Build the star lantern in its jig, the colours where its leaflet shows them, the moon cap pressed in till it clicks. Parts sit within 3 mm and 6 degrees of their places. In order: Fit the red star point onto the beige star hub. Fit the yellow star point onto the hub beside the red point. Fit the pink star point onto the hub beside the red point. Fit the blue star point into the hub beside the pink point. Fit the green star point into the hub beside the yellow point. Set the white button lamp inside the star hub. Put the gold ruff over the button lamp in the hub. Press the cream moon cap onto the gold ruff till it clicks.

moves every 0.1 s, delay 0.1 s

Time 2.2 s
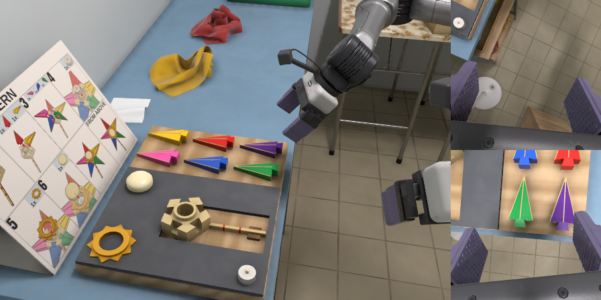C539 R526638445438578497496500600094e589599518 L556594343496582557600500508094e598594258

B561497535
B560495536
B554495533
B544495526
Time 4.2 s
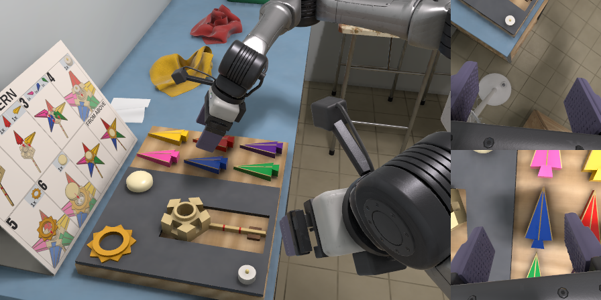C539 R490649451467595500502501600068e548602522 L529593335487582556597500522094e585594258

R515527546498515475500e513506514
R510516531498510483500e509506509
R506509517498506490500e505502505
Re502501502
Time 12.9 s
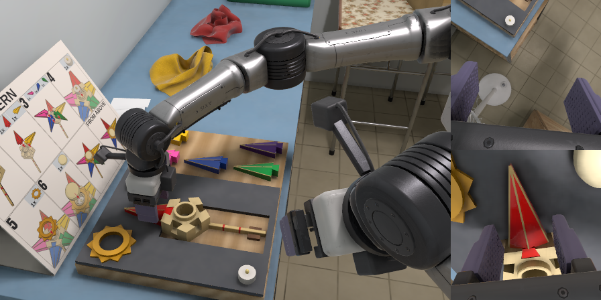C539 R464661408500600501520499598054e527606460 L529593335487582556597500522094e585594258

R502496537
R503499548
R502499554499499500500
R502500557
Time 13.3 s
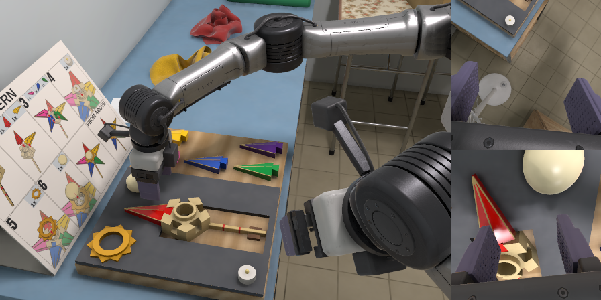C539 R465657422500600501520499598062e527604474 L529593335487582556597500522094e585594258

R502501557
R503500557500499499500
R503500556
R502500557
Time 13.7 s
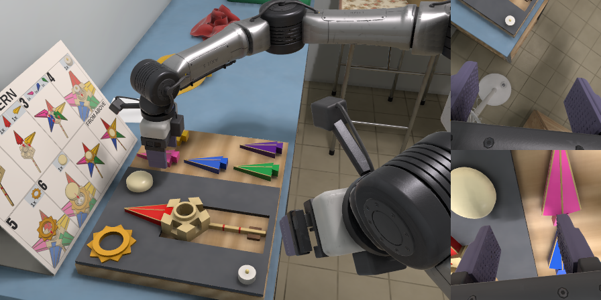C539 R466657448500600500518500598062e533604497 L529593335487582556597500522094e585594258

R502502554
R502504548
R502505537500499500500
R501505523
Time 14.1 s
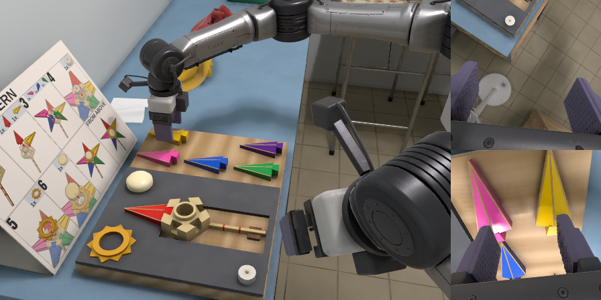C539 R467658469500600500518500598062e539604509 L529593335487582556597500522094e585594258

R500503511
hold
hold
hold
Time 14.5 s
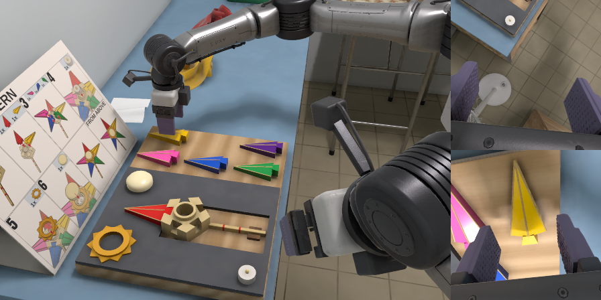C539 R467659474500600500517500599062e540604510 L529593335487582556597500523094e585594258

R501506499500502500496
R501513499500503500500
R502521499
R501524500
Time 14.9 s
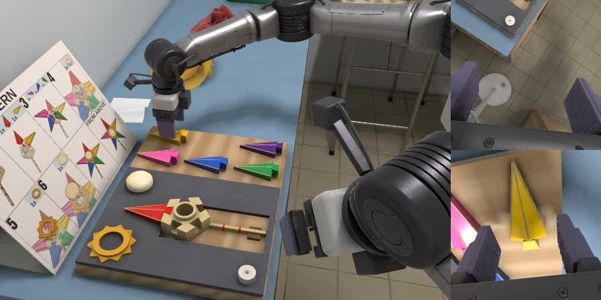C539 R467664473500600500520500598062e540607509 L529593335487582556597500522094e585594258

R500519500
R500510500
R500504500
R500502500
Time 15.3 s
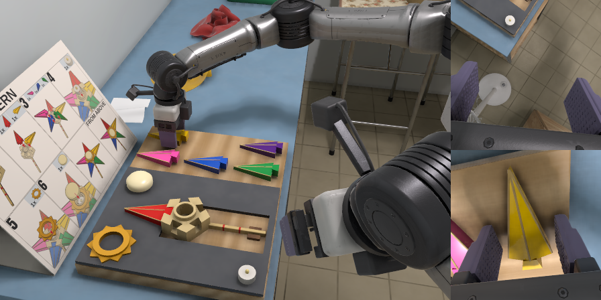C539 R467669473500600500520500598058e540609509 L529593335487582556597500522094e585594258

hold
R500500500500500500460
R500500500500500500460
R500500500500500500460
R500500500500500500460
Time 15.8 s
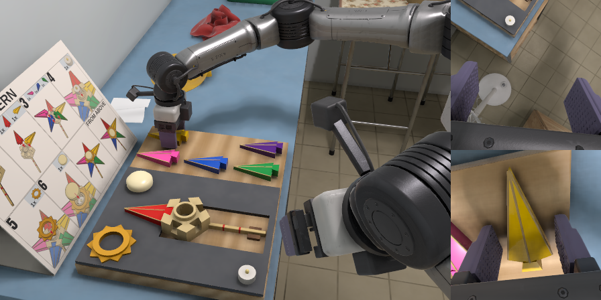C539 R467669474500600500520500598052e540610509 L529593335487582556597500522094e585594258

R500500500500500500460
R500500500500500500490
R500499500500500500490
R500499500500500500490
hold
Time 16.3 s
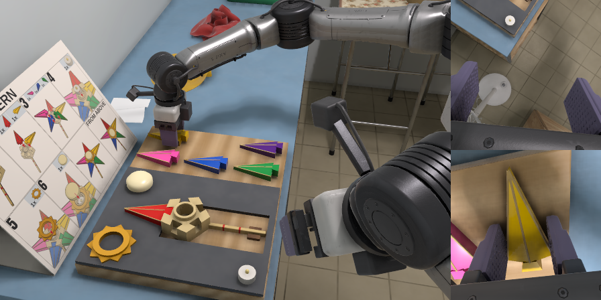C539 R467669473500600500520500598044e540610509 L529593335487582556597500522094e585594258

hold
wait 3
R500492500
R500483499
R500473497500502500500
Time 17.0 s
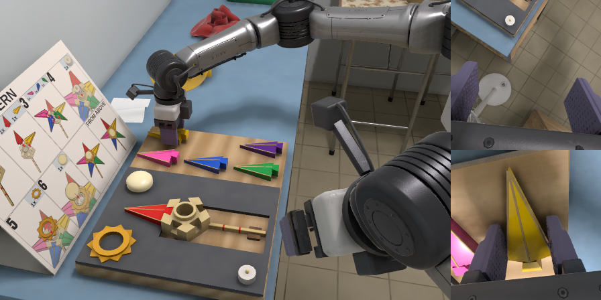C539 R467667473500600500520500598044e540609509 L529593335487582556597500522094e585594258

R501469493500506500500
R504475479501515500500
R508488465503524499500
R510497451504532498500
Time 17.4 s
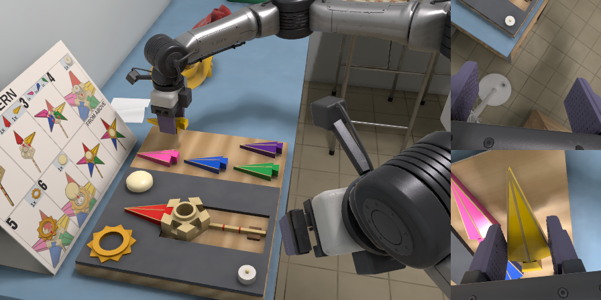C539 R468657468500600501534499594044e539604509 L529593335487582556597500522094e585594258

R511500446504536497500
R512500444503538497500
R512500444503539497500e486499465
R512500444502539496500
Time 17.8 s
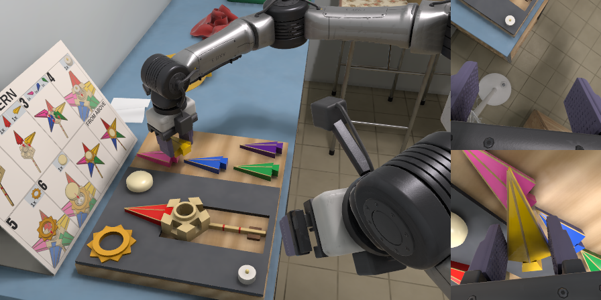C539 R473656446505600505576493565044e534604498 L529593335487582556597500522094e585594258

R512500445502538496500
R511500452501532496500
R508501463501525497500
R504506479500515498500
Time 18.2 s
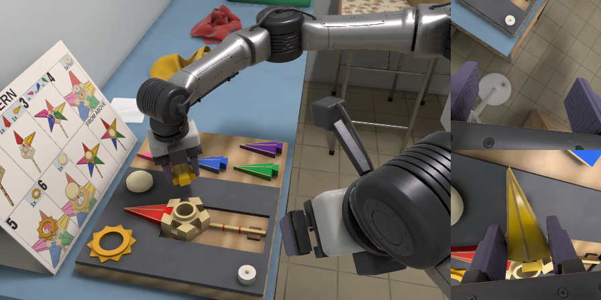C539 R478656423514599503597486518044e529605481 L529593335487582556597500522094e585594258

R502511492500507500500
R501511499
R500507500
hold
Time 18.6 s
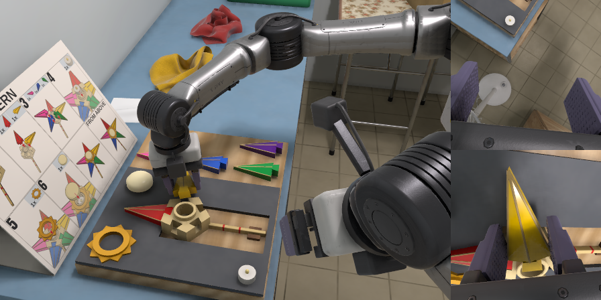C539 R479660421514599502598486511044e529607479 L529593335487582556597500522094e585594258

hold
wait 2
R500501501
R500503501
R500505500500501499500
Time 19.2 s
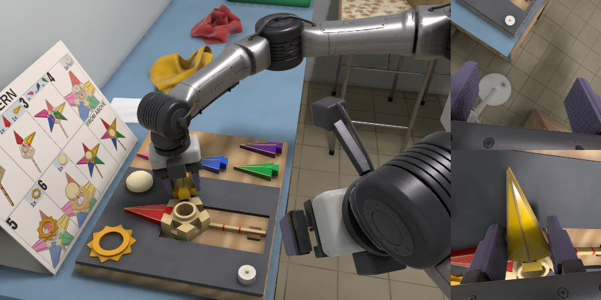C539 R479661421514599502598486512044e529608479 L529593335487582556597500522094e585594258

R500505500
R500504499
R499502499
R498501499500499501500
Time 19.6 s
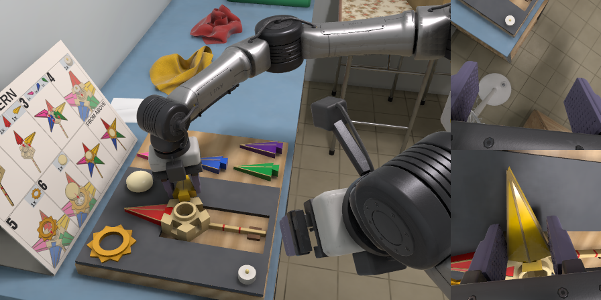C539 R479663421515599502598485511044e529609478 L529593335487582556597500522094e585594258

R498501499500500502500
R499502499500500503500
R499503499499500505500
R499504500499500506500
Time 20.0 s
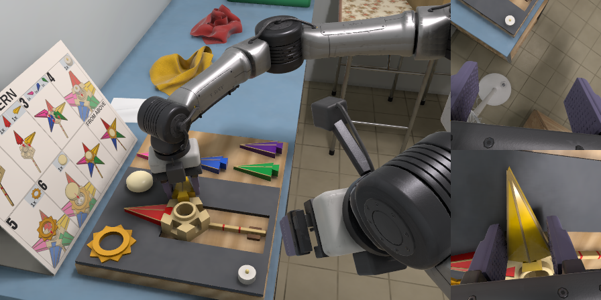C539 R478663421512599502599487511044e529609478 L529593335487582556597500522094e585594258

R500505501499500507500
R500506501500500506500
R500506501500500505500
R500506501500500503500
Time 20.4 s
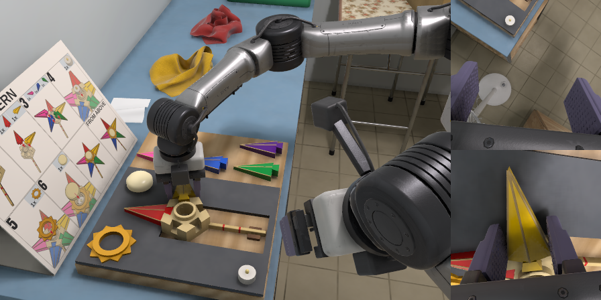C539 R478665420503600501599497512044e530610482 L529593335487582556597500522094e585594258

R500506501
R500505501
hold
hold
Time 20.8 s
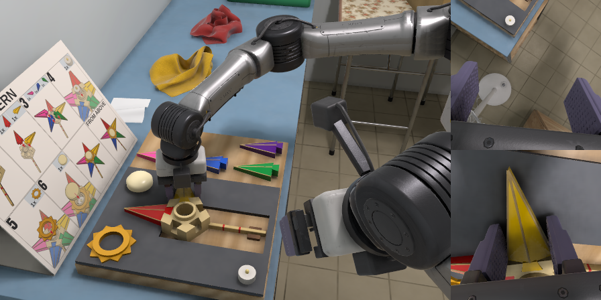C539 R478667421501600500599499512044e530611483 L529593335487582556597500522094e585594258

hold
R500501500500500500511
hold
hold
R500500501
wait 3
